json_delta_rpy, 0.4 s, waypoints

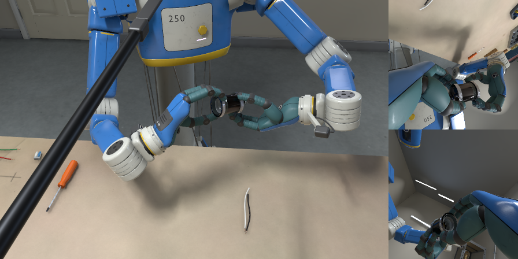R 533 -45 266, -14 97 -20, 0 20 98, 44, tips 15 17 124, 22 76 125, 4 75 126. L 528 9 253, -38 -83 41, 33 29 90, 38, tips 15 -19 124, 21 -72 125, 4 -73 125. Base. Camera 1058 -234 742, -69 19 -70, 27 96 0

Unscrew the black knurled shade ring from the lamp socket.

{"right": {"position": {"x": -0.9, "y": 0.5, "z": 0.2}, "rotation": {"roll": 3.5, "pitch": -52.4, "yaw": 10.3}, "grip": 0.30, "thumb": {"thumb_x": 0.1, "thumb_y": 15.6, "thumb_z": -2.5}, "index": {"index_x": -1.0, "index_y": -10.0, "index_z": -0.9}, "middle": {"middle_x": 0.4, "middle_y": -5.2, "middle_z": -1.1}}, "left": {"position": {"x": -0.8, "y": 0.6, "z": -0.7}, "rotation": {"roll": -2.5, "pitch": 12.5, "yaw": -2.9}, "grip": 0.24, "thumb": {"thumb_x": 1.9, "thumb_y": -28.9, "thumb_z": -8.0}, "index": {"index_x": -1.0, "index_y": 17.1, "index_z": -4.7}, "middle": {"middle_x": 1.1, "middle_y": 11.8, "middle_z": -3.2}}, "base": {"forward": 0.1, "left": -0.2, "turn_left": 0.0}}
